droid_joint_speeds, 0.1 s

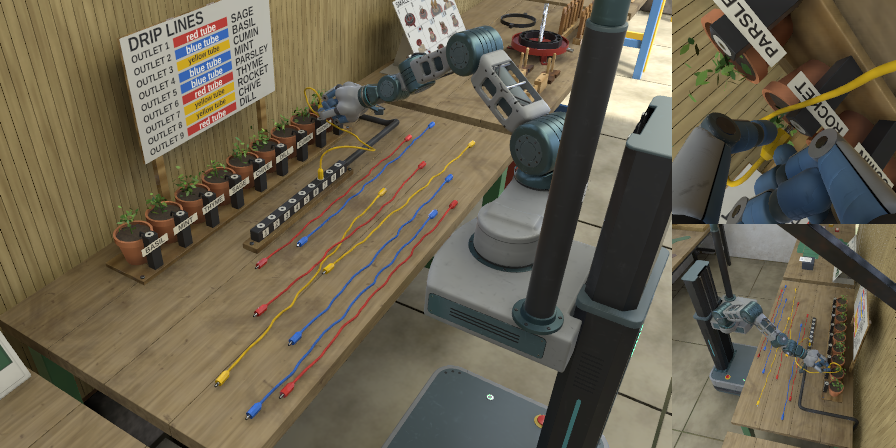R joints 89 -67 53 79 -20 -11 -109, 736 -308 127, 88 1 -47, -5 100 -6, 4, tips 0 -22 159, -17 0 123, 0 1 149, 22 0 94. Torso joints 550. Base. Camera -228 1054 916, 46 -68 -58, -83 -55 -1

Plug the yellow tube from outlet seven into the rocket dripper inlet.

[-0.02, 0.00, -0.01, 0.00, 0.02, 0.01, 0.02, 1.00, 0.000, 0.000, 0.000, 0.000, 0.000, 0.000, 0.000, 0.000, 0.000, 0.000, 0.000, 0.000, 0.000, 0.000, 0.000, 0.00]
